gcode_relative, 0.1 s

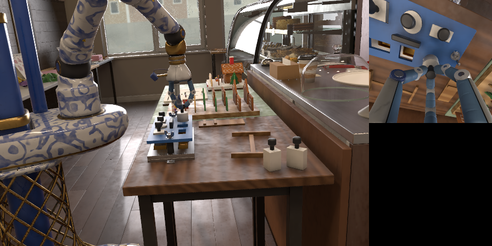R 399 -107 133, 2 0 -100, 64 77 1, 16, tips 0 -15 146, 14 8 146, -15 9 146. Base. Camera -132 -1203 411, 42 86 -27, 89 -46 -7

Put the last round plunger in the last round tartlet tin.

G91 G1 X0.3 Y0.0 Z-6.0 A0.0 B0.0 C0.0 S1.8
